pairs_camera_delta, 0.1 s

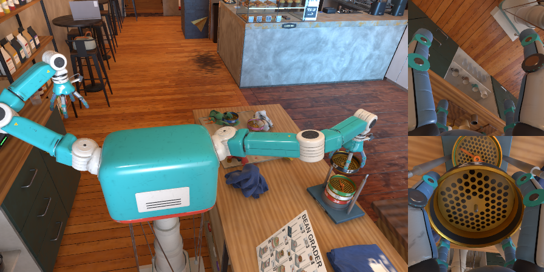R 625 108 1187, -2 81 59, -44 52 -73, 112, tips 0 -63 124, 63 0 124, 0 63 124, -63 0 124. L -596 -127 1195, -2 81 59, 98 -10 16, 126, tips 0 73 123, 73 0 123, 0 -73 123, -73 0 123. Base. Camera 1073, 2 -81 -59

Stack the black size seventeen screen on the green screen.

R: position x=+2 y=+2 z=+3 rotation rx=+0.0 ry=+0.1 rz=+0.0 grip=-15 thumb thumb_x=+0 thumb_y=+39 thumb_z=-2 index index_x=-59 index_y=+0 index_z=-11 middle middle_x=+0 middle_y=-59 middle_z=-11 ring ring_x=+58 ring_y=+0 ring_z=-11 | L: position x=+0 y=+0 z=+0 | base forward=+0 left=+0 turn_left=+0.0
